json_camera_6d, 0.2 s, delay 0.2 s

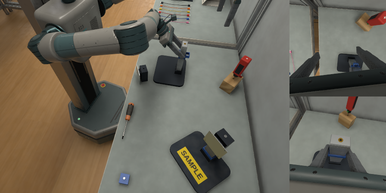R 213 -248 1005, 69 52 51, -20 81 -56, 58. L 411 -420 931, 0 57 82, 3 82 -57, 128. Base. Camera 850, 1 -56 -83
{"right": {"position": [0.213, -0.248, 1.005], "rotation": [0.699, -0.278, -0.659, -0.202, 0.807, -0.555], "gripper": 0.058}, "left": {"position": [0.411, -0.420, 0.931], "rotation": [0.999, -0.024, 0.022, 0.032, 0.822, -0.568], "gripper": 0.128}, "base": [0.000, 0.000, 0.000]}

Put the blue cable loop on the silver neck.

{"right": {"position": [0.212, -0.205, 1.071], "rotation": [0.700, -0.278, -0.658, -0.201, 0.808, -0.554], "gripper": 0.048}, "left": {"position": [0.411, -0.420, 0.931], "rotation": [0.999, -0.023, 0.022, 0.032, 0.823, -0.568], "gripper": 0.128}, "base": [0.000, 0.000, 0.000]}
